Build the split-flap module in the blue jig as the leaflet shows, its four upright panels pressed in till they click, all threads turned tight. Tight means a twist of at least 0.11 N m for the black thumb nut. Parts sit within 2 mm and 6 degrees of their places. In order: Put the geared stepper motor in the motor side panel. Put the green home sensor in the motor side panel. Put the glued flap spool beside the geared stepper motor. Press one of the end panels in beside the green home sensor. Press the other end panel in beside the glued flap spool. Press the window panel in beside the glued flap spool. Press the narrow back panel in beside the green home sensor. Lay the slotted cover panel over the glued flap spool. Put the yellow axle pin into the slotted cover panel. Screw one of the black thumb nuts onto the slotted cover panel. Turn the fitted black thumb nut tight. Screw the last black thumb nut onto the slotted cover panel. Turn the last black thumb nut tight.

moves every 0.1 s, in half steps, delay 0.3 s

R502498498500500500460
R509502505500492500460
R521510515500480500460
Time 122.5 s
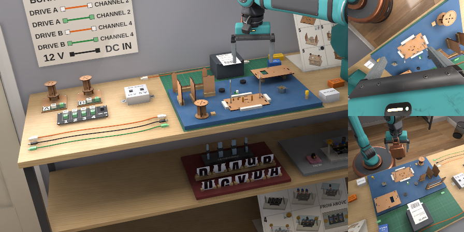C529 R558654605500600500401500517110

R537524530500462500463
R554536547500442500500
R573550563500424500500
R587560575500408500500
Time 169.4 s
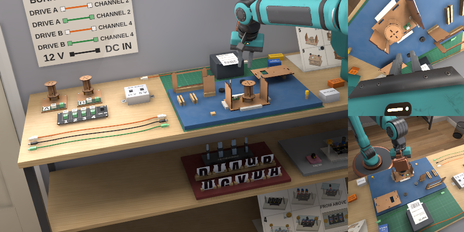C529 R552667630495596527404488524022

R362504562477584509500
R364506560478584508500
R371510556479580505500
R385514552480572503500
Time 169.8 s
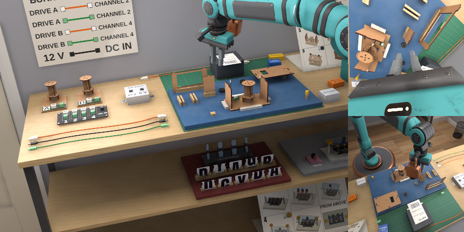C529 R529667641498599515428488568022

R405520543484560500500
R425524533487546501500
R453524520492530499500
R475522510496516501500
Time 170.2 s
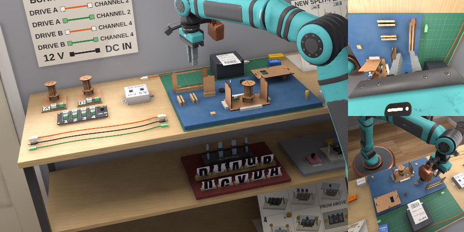C529 R507670651500600504465496594022

R491516502
hold
hold
hold
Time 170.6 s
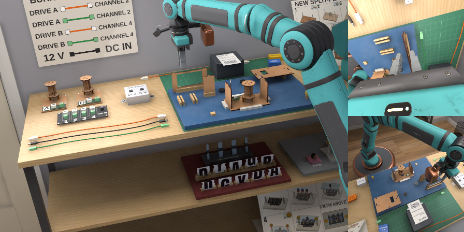C529 R499674654501600499482501598022

hold
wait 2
R500506498502500500500
R498516498
R498526498
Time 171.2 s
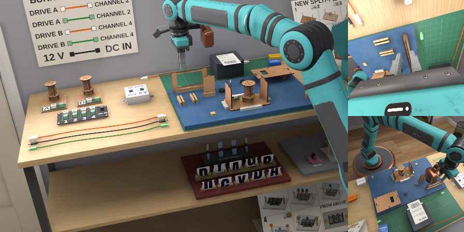C529 R499675655500600499482501598022

R500532500
R500528498
R502522498
hold
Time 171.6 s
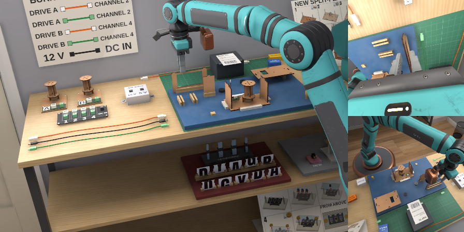C529 R498678655500600500482500598022

hold
hold
R500496498502500500478
hold
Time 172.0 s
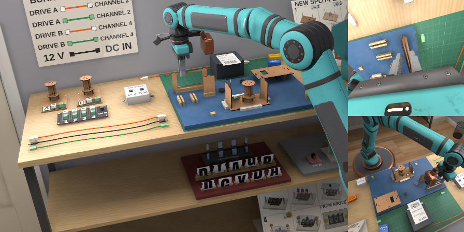C529 R499682655500600500482500598022

hold
hold
hold
hold
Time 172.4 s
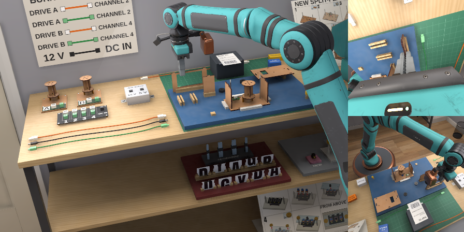C529 R498682655500600500482500598003

R503484496
R503468496
R503446496
R505428495
R515408486
R527394472
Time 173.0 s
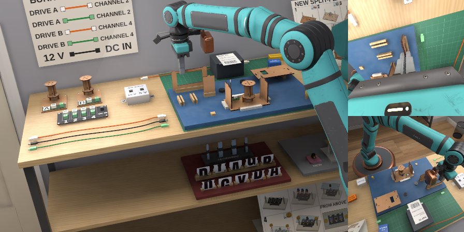C529 R499680655500600501482499598003

R549390452
R569396433
R586418416
R599438404
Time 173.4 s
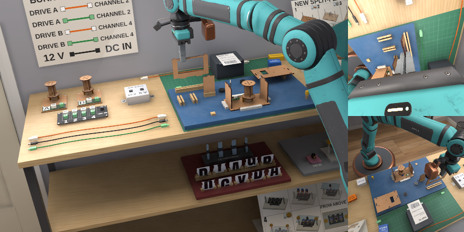C529 R501665652500600501482499598003

R606462397
R609478393
R611492392
R611500392
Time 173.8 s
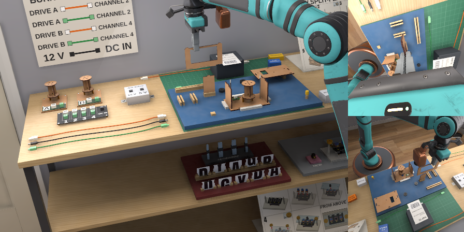C529 R515652639500600501482499598003

R611508392
R608520396
R598546410
R581572431
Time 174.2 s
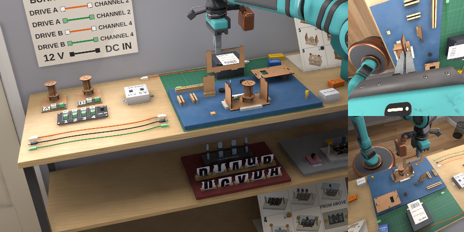C529 R533651621500600501482499598003

R551596462
R524604488
R508598503
R503582509
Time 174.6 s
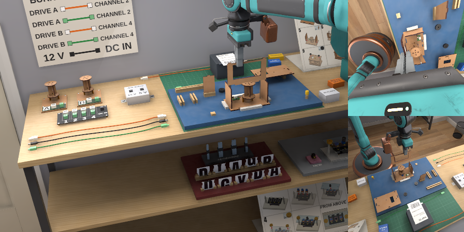C529 R549660607500600501482499598003

R501558506500500500500
R501538504
hold
R502508500
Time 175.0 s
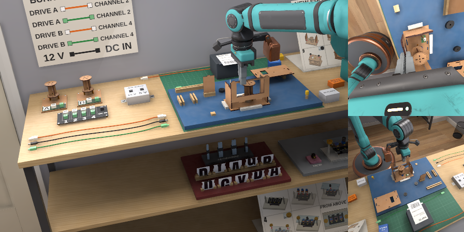C529 R550676608500600500482500598003

hold
hold
hold
hold
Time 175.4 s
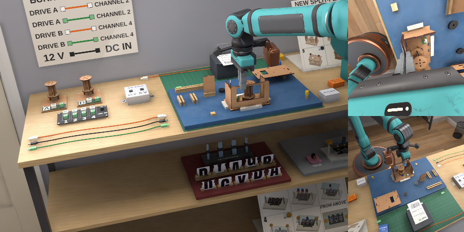C529 R550680608500600500482500598003

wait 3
R500500498
R500502500
R500504500
R502504500
R502504500
R502506498
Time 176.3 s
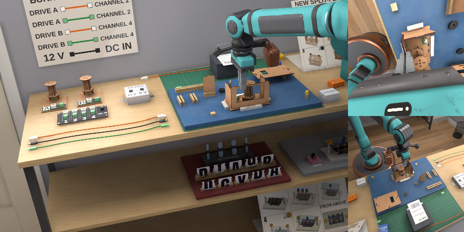C529 R550680608500600500482500598003

R500508498
R500510498
R500512498
R500516498
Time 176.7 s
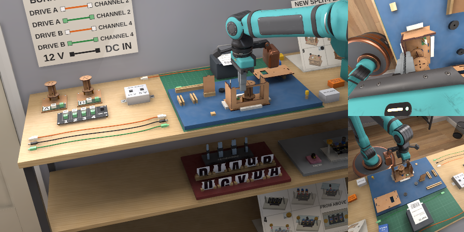C529 R550681609500600500482500598003

hold
R502516498
hold
hold
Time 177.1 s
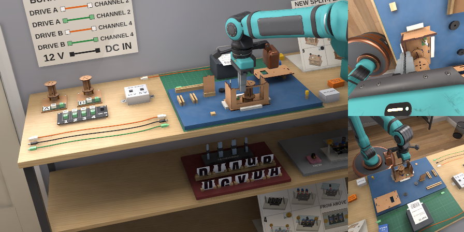C529 R550682609500600500482500598003

R502506498
R502498498500500500510
hold
hold
hold
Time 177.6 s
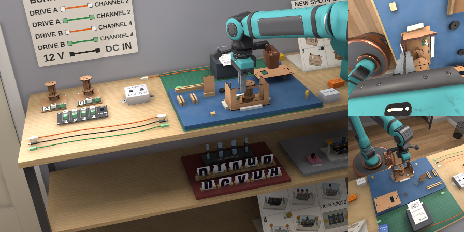C529 R550682609500600500482500598005

R501494496
hold
hold
hold
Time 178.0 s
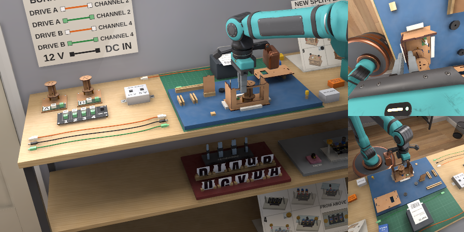C529 R550682609500600500482500598013

R502480498
R500460500500496500500
R490436512504482501500
R477424526510460500500
R461432547516432499500
R447448564523410498540
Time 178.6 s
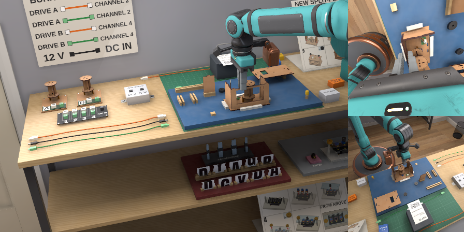C529 R550679609500600500481500598013

R438468575526396493540
R433480577528390491537
R433490577531390487500
R434496577531392483500
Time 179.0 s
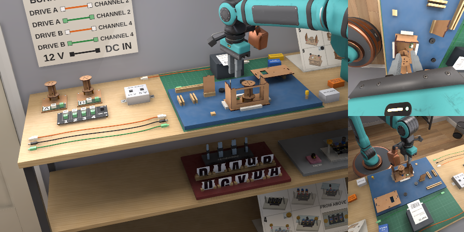C529 R543669617499600509445491583036

R439502573531398481500
R444510566529408480500
R453518556525422482500
R463524543521438484500
